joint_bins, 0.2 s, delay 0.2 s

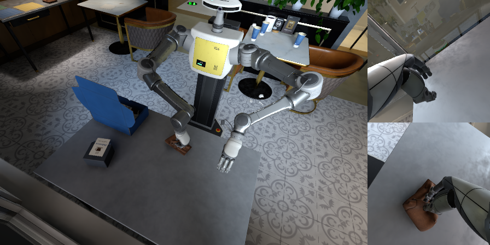R joints 83 21 -89 83 90 -69 -3, 604 28 54, -15 -53 -83, 12 83 -55, 2, tips 18 45 135, 27 62 136, 7 64 135, -12 57 131. L joints 81 75 -105 113 22 -44 99, 700 315 162, 21 0 -98, -98 -1 -21, 45, tips 14 -20 134, 25 -81 135, 7 -82 135, -11 -82 131. Torso joints 707. Base. Camera 1178 273 947, -61 -23 -76, -42 90 6

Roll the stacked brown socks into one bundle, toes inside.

128 127 128 127 128 128 128 58 127 115 129 128 136 129 129 132 129 128 131 128 128 128 128 128 128 129 128 113 128 128 128 128 128 128 128 128 128 128 128 128 128 128 128 128
